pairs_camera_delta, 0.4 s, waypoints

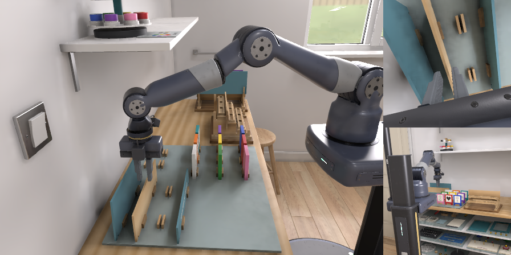R -136 141 833, 3 92 40, 100 1 -8, 19. Base. Camera 581, -2 -91 -40

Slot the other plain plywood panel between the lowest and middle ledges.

position x=+1 y=+24 z=+10 grip=+1 | base forward=+0 left=+0 turn_left=+0.0
